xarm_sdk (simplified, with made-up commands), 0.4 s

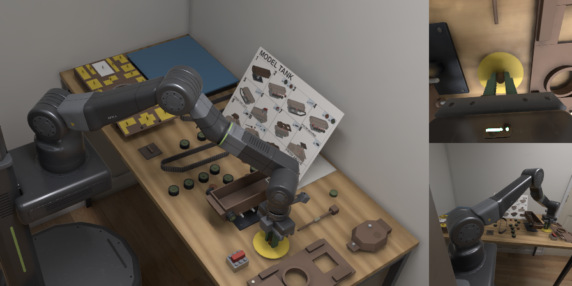R 448 -586 824, 0 0 -100, -1 -100 0, 17. Base. Camera -297 -1261 2102, 44 59 -68, 83 -56 5
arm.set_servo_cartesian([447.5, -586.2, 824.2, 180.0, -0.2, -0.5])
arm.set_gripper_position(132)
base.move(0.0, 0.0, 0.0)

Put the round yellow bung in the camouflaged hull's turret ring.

arm.set_servo_cartesian([447.6, -586.0, 835.0, 180.0, -0.2, -0.5])
arm.set_gripper_position(0)
base.move(0.0, 0.2, 0.0)
